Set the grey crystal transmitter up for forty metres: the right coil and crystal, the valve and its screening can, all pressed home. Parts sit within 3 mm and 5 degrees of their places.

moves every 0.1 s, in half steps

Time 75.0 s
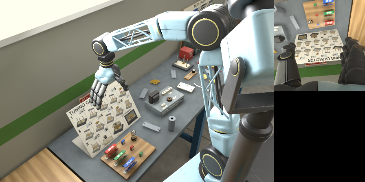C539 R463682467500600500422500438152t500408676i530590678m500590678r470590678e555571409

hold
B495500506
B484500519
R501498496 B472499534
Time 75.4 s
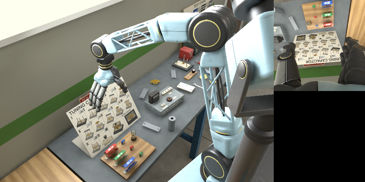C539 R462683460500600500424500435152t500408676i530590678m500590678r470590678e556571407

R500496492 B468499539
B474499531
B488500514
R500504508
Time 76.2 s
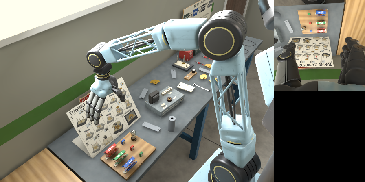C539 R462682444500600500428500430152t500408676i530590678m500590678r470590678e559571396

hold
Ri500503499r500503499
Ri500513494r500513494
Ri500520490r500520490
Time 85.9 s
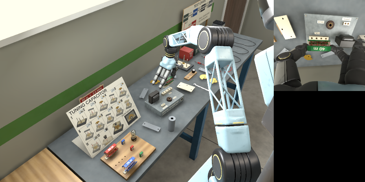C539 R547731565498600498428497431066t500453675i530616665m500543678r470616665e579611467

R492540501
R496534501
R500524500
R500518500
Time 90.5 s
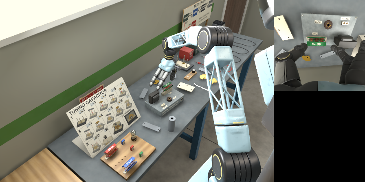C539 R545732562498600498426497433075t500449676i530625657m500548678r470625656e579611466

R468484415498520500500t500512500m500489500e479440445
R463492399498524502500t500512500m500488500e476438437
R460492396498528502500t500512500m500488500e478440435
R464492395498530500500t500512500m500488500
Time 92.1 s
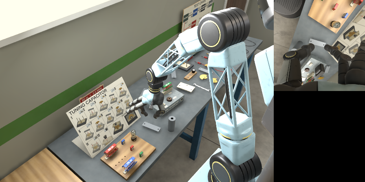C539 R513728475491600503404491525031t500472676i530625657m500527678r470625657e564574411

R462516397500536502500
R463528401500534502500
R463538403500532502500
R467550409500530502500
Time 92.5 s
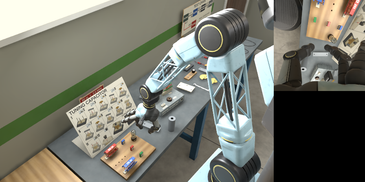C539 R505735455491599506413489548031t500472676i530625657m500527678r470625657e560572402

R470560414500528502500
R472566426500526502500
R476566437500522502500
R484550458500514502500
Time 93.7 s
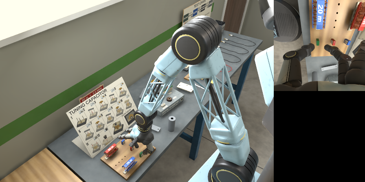C539 R499753438491599508424488564030t500473676i530625657m500526678r470625657e543577402

R502538500t500505500
R502540502t500505500m500496500
R502532502t500505500m500496500
R500522500t500505500m500496500
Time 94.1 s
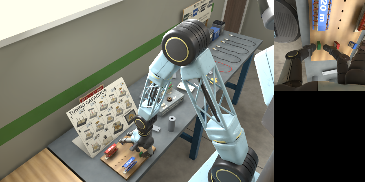C539 R499760438491599508424488564019t500479676i530625657m500521678r470625657e536582407

R500510500t500505500m500496500
Rt500505500m500496500
Rt500505500m500496500
Rt500505500m500496500
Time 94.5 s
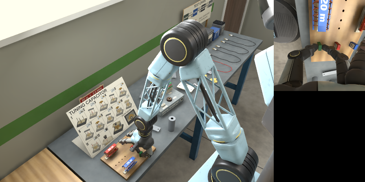C539 R499761438491599508424488564009t500484676i530625657m500517678r470625657e535583408

Rt500505500m500496500
Rt500506497i500499501m500491496r500499501
Rt500518491i500496504m500472486r500496504
Rt500529483i500493506m500456472r500492507
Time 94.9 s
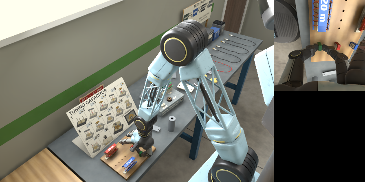C539 R500761438491599508424488564005t500486675i530623659m500515677r470623659e535583408

Rt500532481i500491508m500453469r500492507
Rt500532481i500490507r500492507
R500496500i500493505r500491506
R500476500i500493505r500493505
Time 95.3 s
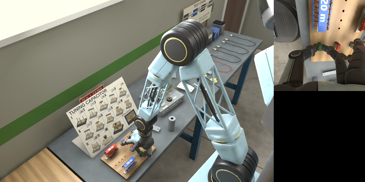C539 R500760438491599508424488564004t500487675i530611668m500514677r470611668e536582408

R500452500i500492505r500492505
R503422504i500494504r500492505
R506404511
R514400530i500497501r500495503
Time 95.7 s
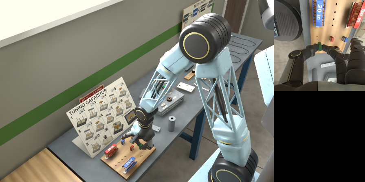C539 R500743439491599508424487564004t500487675i530605672m500514677r470603673e548575399

R524410550
R532434575498502500500
R537458591498504500500i500495502
R541476600500504498500
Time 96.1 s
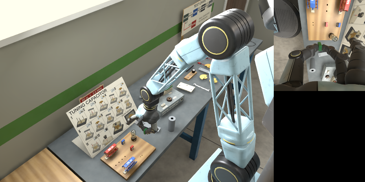C539 R507731455490599508425488565004t500487675i530600674m500514677r470601674e561570396

R542484604502504498500i500494503r500499500
R542488604502504500500
R542488604500506500500
R542490602500506500500r500497501
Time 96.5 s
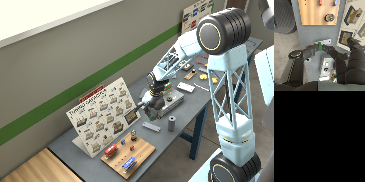C539 R516728477491599508427488568004t500487675i530595676m500514677r470600674e562572404

R542490604502504500500
R542490602502504500500i500499500r500496502
R542490604502506500500
R540496604
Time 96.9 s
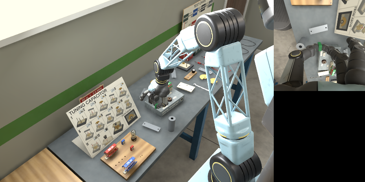C539 R525726499491599508430488570004t500487675i530594676m500514677r470596676e562576415

R542502604502504500500
R542512602502504500500
R541522598500504500500e493538569
R535538589
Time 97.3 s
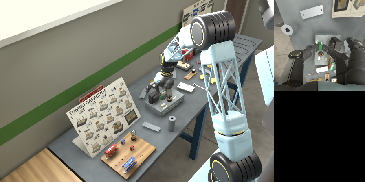C539 R534730520492599508431489572004t500487675i530594676m500514677r470595676e562583429

R531548578
R523542555
R512528532
R504512511
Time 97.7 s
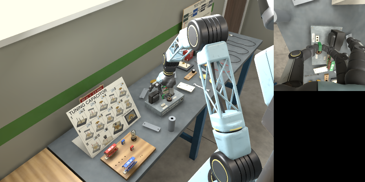C539 R538737531492599508432489572004t500487675i530594676m500514677r470595676e562590441

hold
R500500498502500500500
hold
Ri500508496r500508496
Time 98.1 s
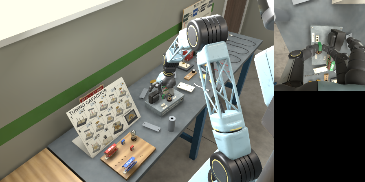C539 R538738531492599509431488572004t500487675i530594676m500514677r470596676e561590441

R500498500i500519489r500520488
Ri500520488r500520488
Ri500519487r500519487
Ri500513490r500515488
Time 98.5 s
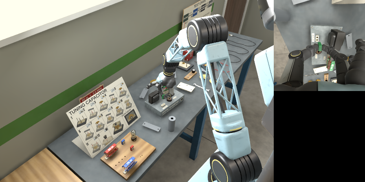C539 R538738531492599509431488572004t500487675i530617663m500514677r470619662e561590441

Ri500509493
Ri500506495
Ri500504497
hold
hold
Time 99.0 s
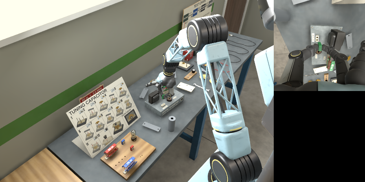C539 R538738531492599509431488572004t500487675i530626656m500514677r470626656e561590441

R499516496
R499532492
R497542494
R499538496
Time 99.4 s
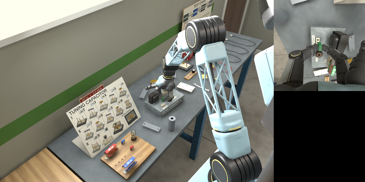C539 R537744530492599509431488572004t500487675i530626656m500514677r470626656e561592443

R502528498
R502518498
R500512500
R500512500
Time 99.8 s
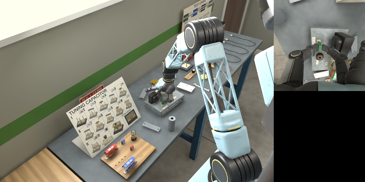C539 R537748529492599509431488572004t500487675i530626656m500514677r470626656e560594446

hold
R500502500
hold
hold
R500506500
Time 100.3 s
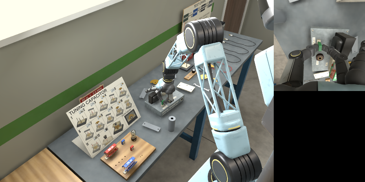C539 R537749529492599509431488572004t500487675i530626656m500514677r470626656e560595446

R500512500
R500516500
R500518500
R500522502
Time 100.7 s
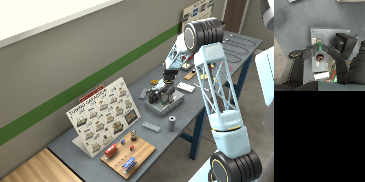C539 R537750529492599509431488572003t500488674i530626656m500514676r470626656e560595447

R498524502
R498526502
Ri500501500
R498516502
R498508502
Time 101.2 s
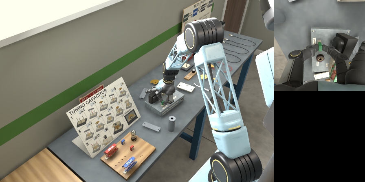C539 R537750529492599509431488572003t500488674i530627655m500514676r470626656e560595447

R498502502
R498498502
R498498502
hold
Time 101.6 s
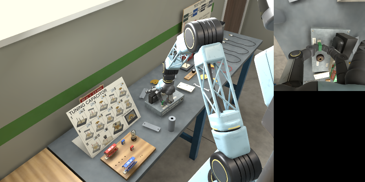C539 R537750529492599509431488572003t500487675i530625657m500514676r470626656e560595447

hold
Rt500517492i500501499m500474488
Rt500501500i500501500m500499500
Rt500499500m500500501
Rm500500499
Rt500500499m500500499
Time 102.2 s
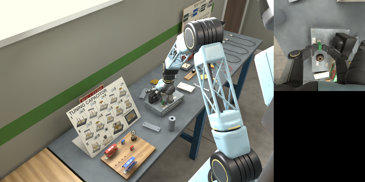C539 R537749529492599509431488572008t500485676i530625656m500516677r470626656e560595447

Rt500500499m500501499
hold
hold
R500490500t500501499
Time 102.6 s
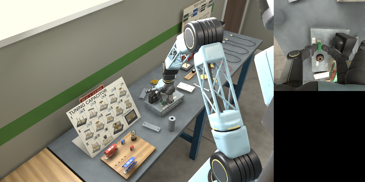C539 R537750529492599509431488572010t500483675i530626656m500516676r470626656e560595447

R500474500m500499500
R500464500
R500466500t500502499
R500476500t500498501m500500501r500499500
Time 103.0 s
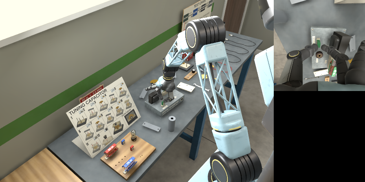C539 R537744529492599509431488572008t500484674i530626656m500516676r470626656e561592443

Rt500497501i500499501m500501501r500499501
Rt500496501m500502501
Rt500497501m500502501
R500500500r500499501
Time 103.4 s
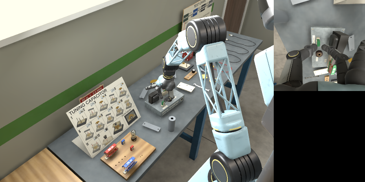C539 R537742529492599509431488572013t500481675i530625657m500517677r470626656e561592443

R500486498500502500500t500495501m500504501
R500466498500506500500t500492500m500507500
R492446487500514500500t500489500m500510500
R476432472500526498500t500488500m500512500
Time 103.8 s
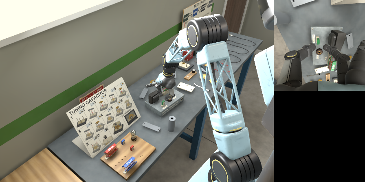C539 R537738529492599509434488574023t500476676i530625657m500522678r470625657e561589438

R465434456498534498500t500488500m500512500
R457446447498538498500t500489500m500511500
R459462447498538498500
R457474445498538498500
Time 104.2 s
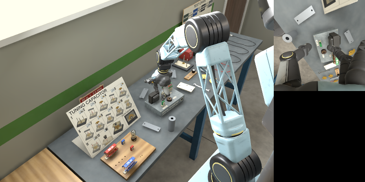C539 R529724518495599510457489590052t500461676i530625657m500537678r470625657e556582425

R457482445498536498500
R457488447498536500500
R460496449498538500500
R460500449498538498500
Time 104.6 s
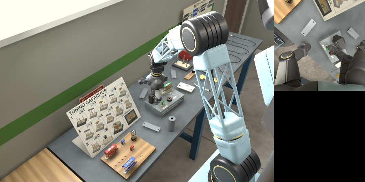C539 R520722507498599510483490598055t500460676i530625657m500538678r470625657e551579415

R460504451498536498500
R460508451498536500500
R462512450498538500500
R460514451498538500500
